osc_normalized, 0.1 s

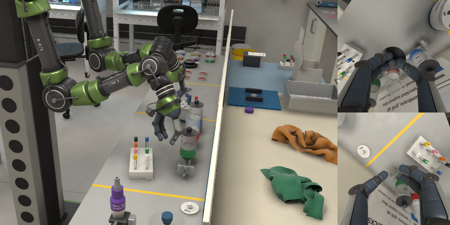R 532 -265 1011, 0 0 -100, -82 58 0, 24, tips 0 -21 146, 12 20 146, -12 20 147. L 500 60 1001, 0 1 -100, 71 70 0, 7, tips 0 13 144, 12 -11 146, -12 -12 146. Base. Camera 707 -1334 1622, -14 89 -43, 98 18 3

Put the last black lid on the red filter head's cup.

[0.000, 0.000, 0.000, 0.000, 0.000, 0.000, 0.62, 0.000, 0.000, 0.000, 0.000, 0.000, 0.000, 0.000, 0.000, 0.000, 0.099, -0.086, 0.058, 0.004, 0.003, -0.011, 1.00, 0.000, 0.000, 0.000, 0.000, 0.000, 0.000, 0.000, 0.000, 0.000, 0.000, 0.000, 0.000]
